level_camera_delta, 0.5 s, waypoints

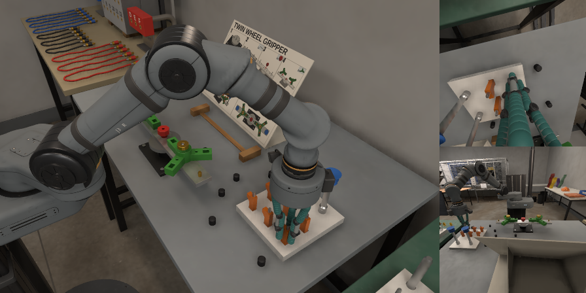R 148 626 466, 1 100 -1, -45 0 -89, 16. Base. Camera 1523, 0 63 78, 100 0 0

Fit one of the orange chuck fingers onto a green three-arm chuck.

R501487501500500500490 B500500500
